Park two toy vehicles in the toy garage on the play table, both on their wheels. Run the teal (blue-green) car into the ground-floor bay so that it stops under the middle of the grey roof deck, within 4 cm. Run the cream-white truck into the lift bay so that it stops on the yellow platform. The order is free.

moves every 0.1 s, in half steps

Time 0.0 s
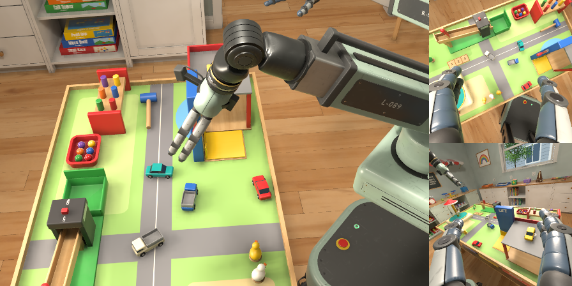C546 R546668555420513442443513581126t500425646i512574647m488574647e609659570 L487655414462590520539496592126t500575645i512426647m488426647e532611406

R500498500 L500498500t500499500i500501500m500501500
L497506500497504500500t500488500i500512500m500512500
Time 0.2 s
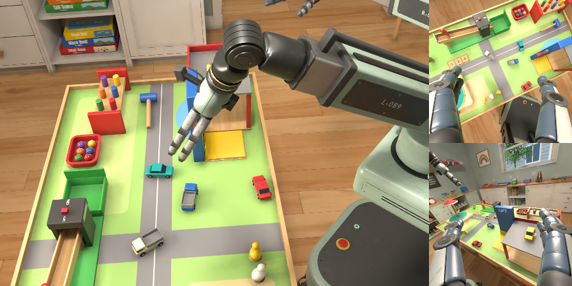C546 R546668555420513442443513581126t500425646i512574647m488574647e609659570 L487655414462590520540496592126t500574646i512427647m488427647e532611406

R500498500 L493516501494510500500
L484538504486524500500t500489500i500511500m500511500
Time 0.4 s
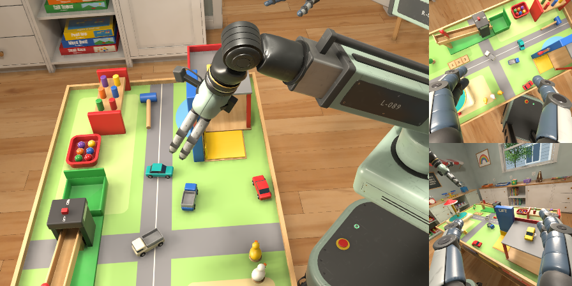C546 R546668555420513442443513581126t500425646i512574647m488574647e609659570 L486657414462591520543498590110t500565646i512437647m488437647e532612406

L476560503479538501500t500492499i500511499m500511499
L469578505473550500500t500494500i500511500m500511500
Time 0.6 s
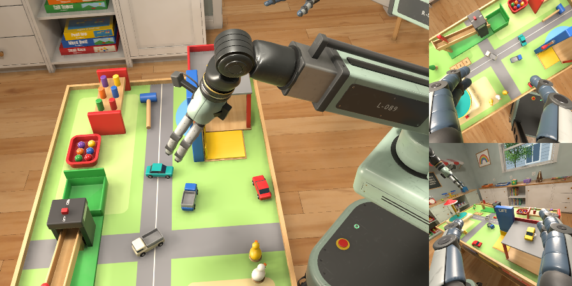C546 R546668555420513442443513581126t500425646i512574647m488574647e609659570 L485660414464591518550503586104t500561646i512440647m488440647e529615407

L464590506469556499500t500494500i500511500m500511500
L464596506467558500500t500494500i500512500m500512500
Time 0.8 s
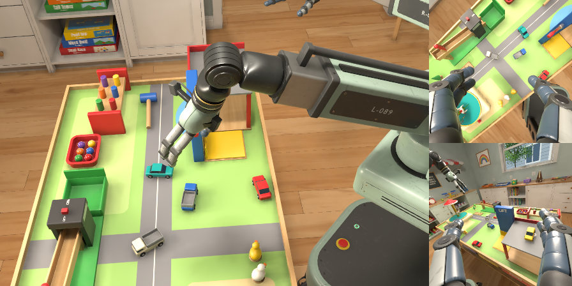C546 R546668555420513442443513581126t500425646i512574647m488574647e609659570 L481671415468593515567511573091t500557646i512449647m488449647e525620408

L463598507466560502500t500493500i500512500m500512500
L463598504466560502500t500492500i500512500m500512500
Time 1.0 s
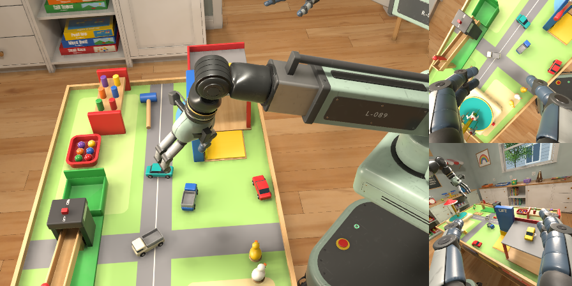C546 R545668555420513442443513581126t500425646i512574647m488574647e609659570 L478677415469594512577517562082t500554646i512454647m488454647e521627410

L462596506466560499500t500492500i500505500m500505500
L462596506466560499500t500491500i500505500m500505500
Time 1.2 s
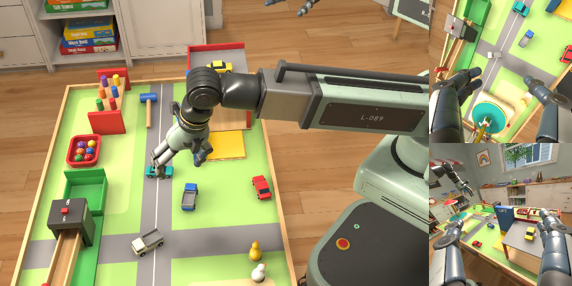C546 R546668555420513442443513581126t500425646i512574647m488574647e609659570 L474688415472596507588523540071t500548646i512460647m488460647e517633413

L462596506467560500500t500491500
L463596504466560502500t500491500
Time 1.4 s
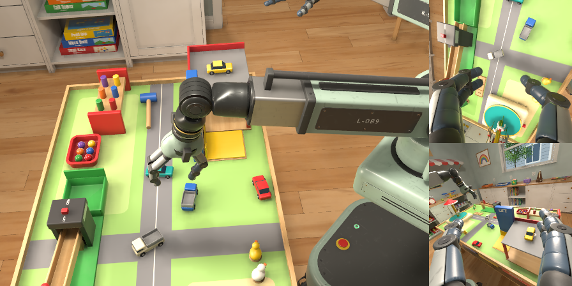C546 R545668555420513442443513581126t500425646i512574647m488574647e609659570 L471697416472596503594526521064t500543646i512462647m488462647e513640415

L465596503467560500500t500493499i500509499m500509499
L464596506467560500500t500497500i500501500m500501500
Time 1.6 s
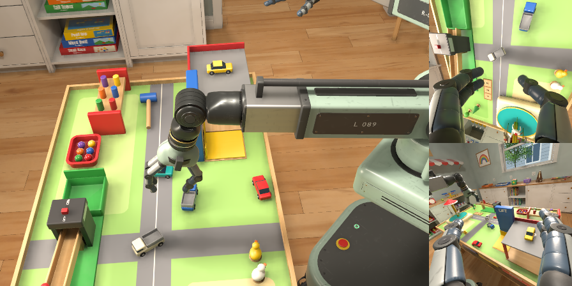C546 R546668555420513442443513581126t500425646i512574647m488574647e609659570 L467706416473596498596527501056t500538645i512465646m488465646e510646418

L464596506467560500500t500490498i500508499m500508499
L464596506467560500500t500500501i500497500m500497500
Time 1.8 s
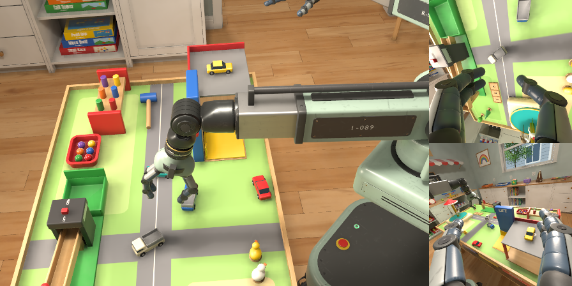C546 R545668555420513442443513581126t500425646i512574647m488574647e609659570 L464714417472596494594527480050t500535645i512467646m488467646e507653420

L464596506467560500500t500501500
L465596503467560500500
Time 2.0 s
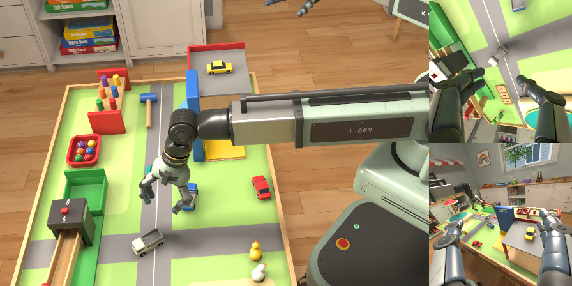C546 R546668555420513442443513581126t500425646i512574647m488574647e609659570 L461723417470595490589524461055t500537646i512465646m488465646e505661422

L465596503469560502500
L465592503469558502500
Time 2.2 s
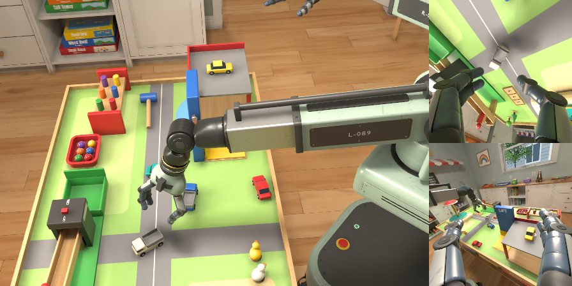C546 R545668555420513442443513581126t500425646i512574647m488574647e609659570 L458732417468594486580519443057t500538645i512464646m488464646e503668424

L467584503472554502500
L473572503476546501500
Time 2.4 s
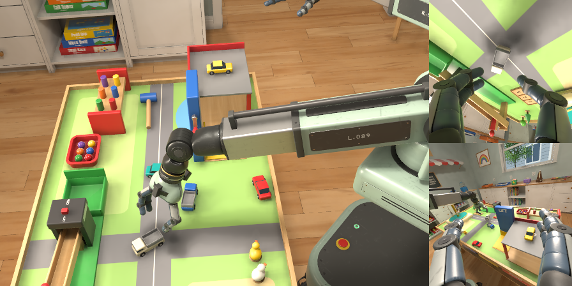C546 R545668555420513442443513581126t500425646i512574647m488574647e609659570 L455739417465592484569514429057t500538645i512464646m488464646e501676426

L479560503479538501500
L486544502484528501500
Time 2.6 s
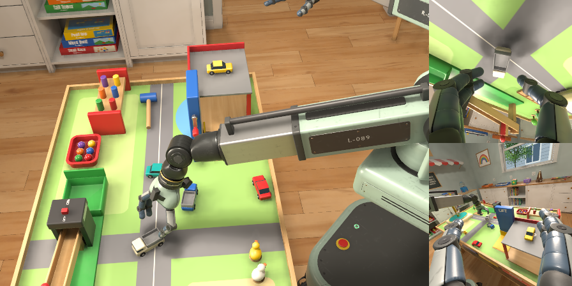C546 R545668555420513442443513581126t500425646i512574647m488574647e609659570 L453744417463591482561509421057t500538645i512464646m488464646e500681427

L490526501490518501500
L496514501494510500500
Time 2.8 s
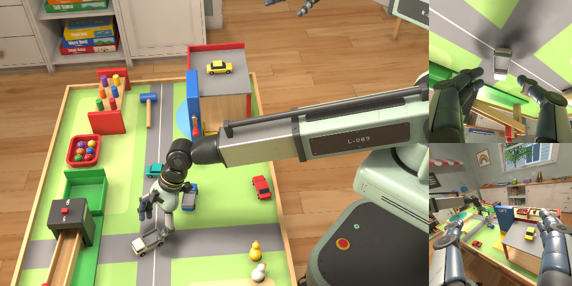C546 R545668555420513442443513581126t500425646i512574647m488574647e609659570 L452746418462591482557508418057t500538645i512464646m488464646e499684427

hold
L500502500
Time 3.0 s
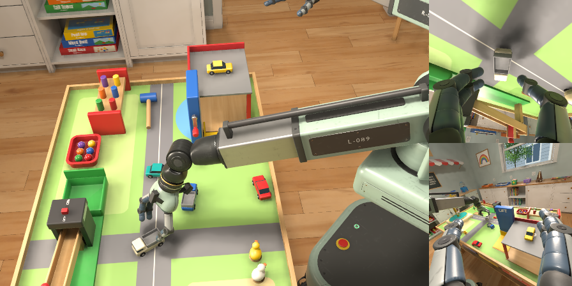C546 R545668555420513442443513581126t500425646i512574647m488574647e609659570 L452747418462590481556506417057t500538645i512464646m488464646e499685428

hold
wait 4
L500496500
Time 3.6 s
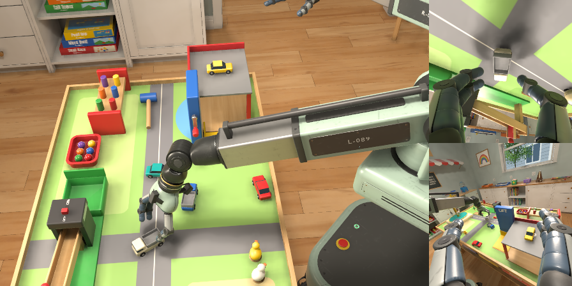C546 R545668555420513441443513581126t500425646i512574647m488574647e609659570 L452747417462590481556506417057t500538645i512464646m488464646e499685428

hold
hold
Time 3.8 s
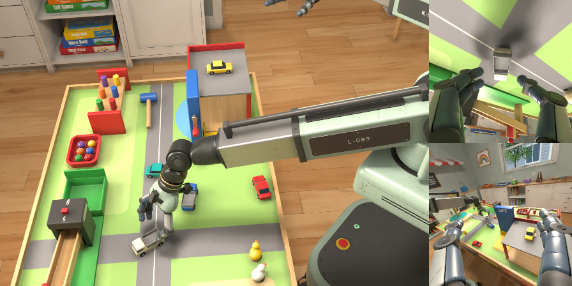C546 R545668555420513441443513581126t500425646i512574647m488574647e609659570 L452747417462590481556506417057t500538645i512464646m488464646e499685428

hold
L499510499
L493524496
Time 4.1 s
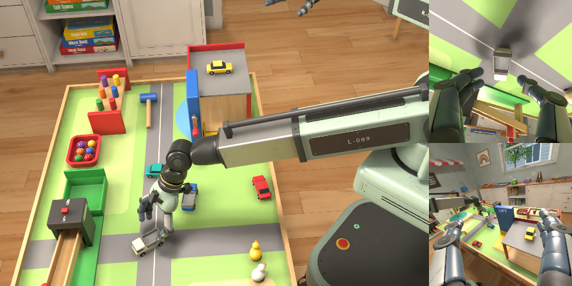C546 R545668555420513441443513581126t500425646i512574647m488574647e609659570 L452747417462590481556506417057t500538645i512464646m488464646e499685428

L489544491
L483554488
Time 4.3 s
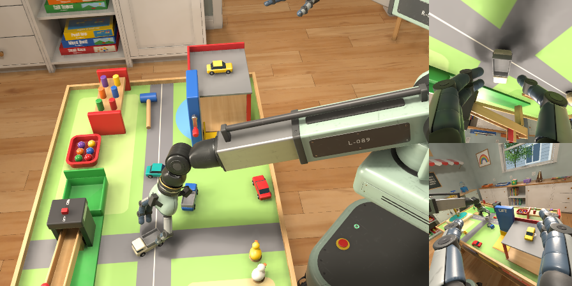C546 R546668555420513442443513581126t500425646i512574647m488574647e609659570 L451751417462590481556506417057t500538645i512464646m488464646e498688427

L485554490
L485546492t500496500i500503500m500503500
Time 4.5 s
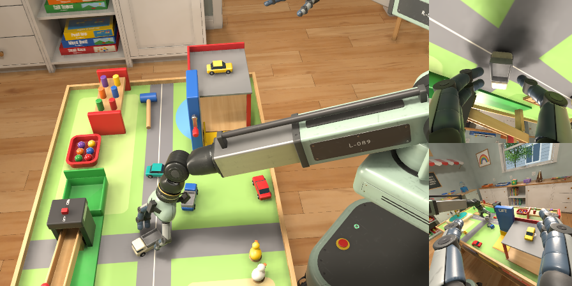C546 R545668555420513442443513581126t500425646i512574647m488574647e609659570 L449756416462591481556506417057t500538645i512464646m488464646e496693426

L490530495t500495500i500504500m500504500
L494520497t500497500i500503500m500503500
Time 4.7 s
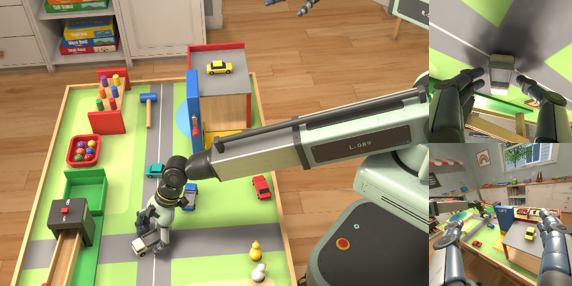C546 R545668555420513442443513581126t500425646i512574647m488574647e609659570 L448759415462590481556506417053t500535645i512465646m488465646e495696426

Lt500493499i500506500m500506500
Lt500500501i500501500m500501500
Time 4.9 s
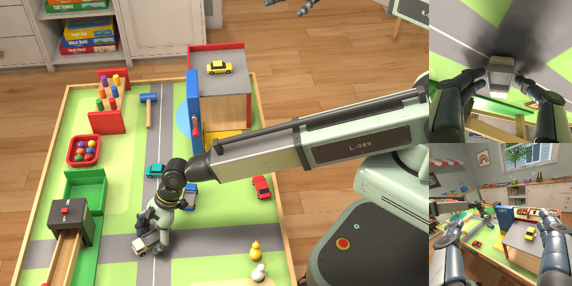C546 R545668555420513442443513581126t500425646i512574647m488574647e609659570 L448761415462590481556506417049t500533645i512467646m488467646e495697426

Lt500501500
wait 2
Lt500494500i500506500m500506500
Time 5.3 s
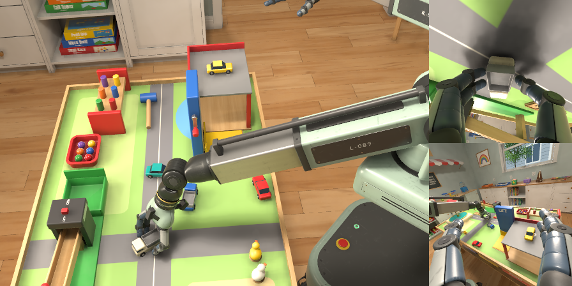C546 R545668555420513441443513581126t500425646i512574647m488574647e609659570 L448761415462590481556506417049t500534645i512468646m488468646e495697426

Lt500488500i500511500m500511500
Lt500488500i500511500m500511500
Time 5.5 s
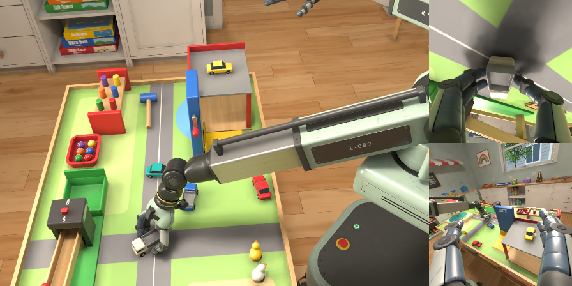C546 R545668555420513441443513581126t500425646i512574647m488574647e609659570 L448761415462590481556506417040t500529645i512472646m488472646e495697426

Lt500496499i500503500m500503500
Lt500490497i500507498m500507498
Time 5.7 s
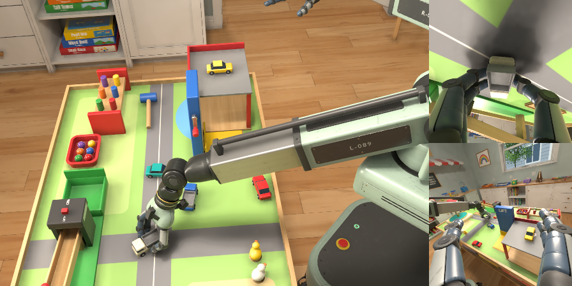C546 R546668555420513441443513581126t500425646i512574647m488574647e609659570 L448761415462590481556506417036t500527646i512474647m488474647e495697426

Lt500483493i500512496m500513496
L500498500t500482493i500513495
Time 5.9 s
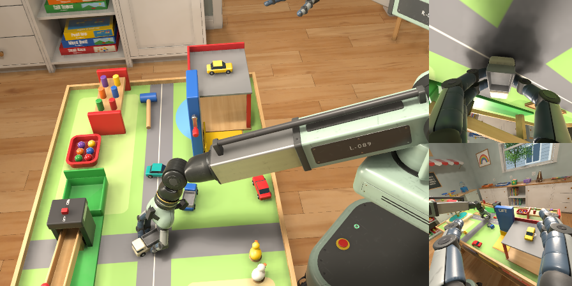C546 R545668555420513441443513581126t500425646i512574647m488574647e609659570 L448761415462590481556506417035t500527645i512474646m488474646e495697426

L501488501t500480493i500516495m500516495
L503474503t500481494
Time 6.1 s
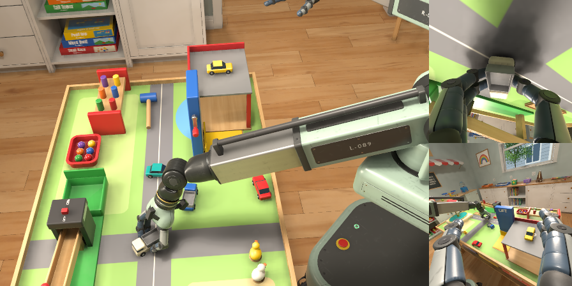C546 R545668555420513441443513581126t500425646i512574647m488574647e609659570 L448761415462590481556506417034t500526645i512474646m488474646e495697426

L505452506
L512434510
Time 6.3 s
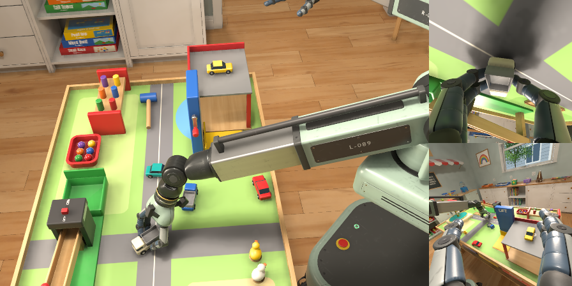C546 R545668555420513441443513581126t500425646i512574647m488574647e609659570 L448757415462590481556506417033t500526645i512474646m488476646e495694426

L530428524500504500500
L551434540500506500500
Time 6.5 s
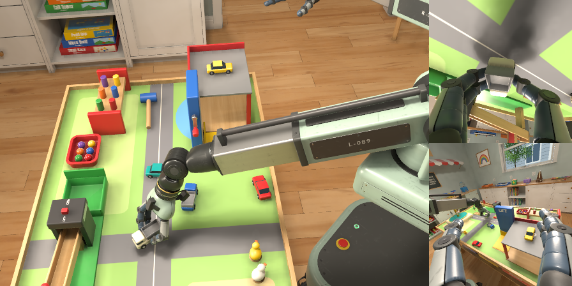C546 R545668555420513441443513581126t500425646i512574647m488574647e609659570 L450751417462590481556507417033t500526645i512474646m488476646e497688427

L576452558500510500500
L592466570500510500500
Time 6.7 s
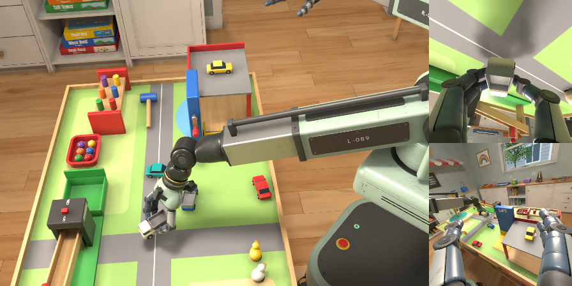C546 R545668555420513441443513581126t500425646i512574647m488574647e609659570 L456746421461590482553507416033t500526645i512474646m488476646e504684430

L602480577500512500500
L606488579500512500500
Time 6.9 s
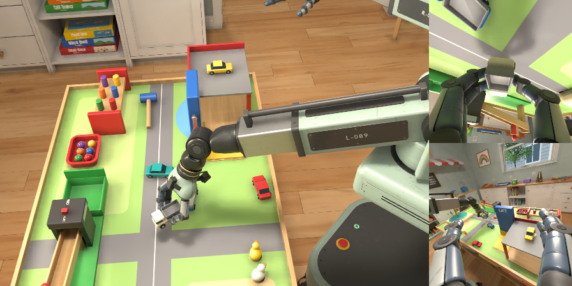C546 R545668555420513441443513581126t500425646i512574647m488574647e609659570 L465744428460590484550507414033t500526645i512474646m488476646e513682435

L605496580500512500500
L602502583499512499500
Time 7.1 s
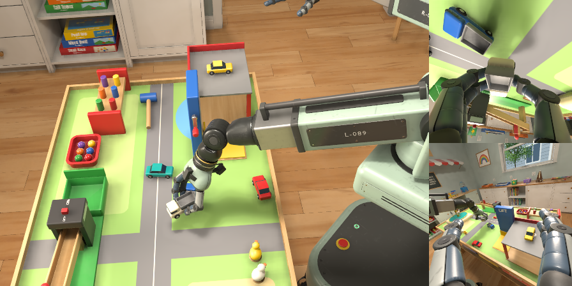C546 R545668555420513441443513581126t500425646i512574647m488574647e609659570 L474744435459590485547507412033t500526645i512474646m488476646e522681439

L597506587499512499500
L593508591499514496500
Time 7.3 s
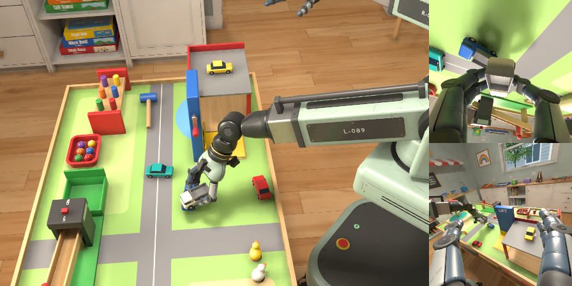C546 R546668555420513441443513581126t500425646i512574647m488574647e609659570 L483744442459590486544506410033t500526645i512474646m488476646e531681444

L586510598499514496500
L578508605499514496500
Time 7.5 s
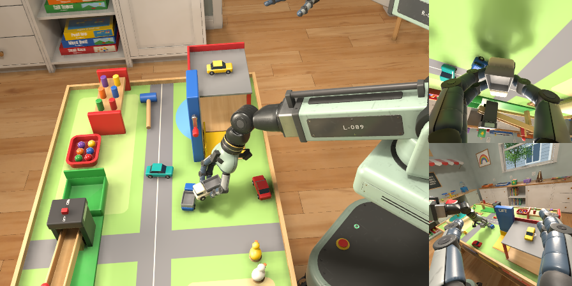C546 R546668555420513441443513581126t500425646i512574647m488574647e609659570 L491745450459590487540505408033t500526645i512474646m488476646e537681450

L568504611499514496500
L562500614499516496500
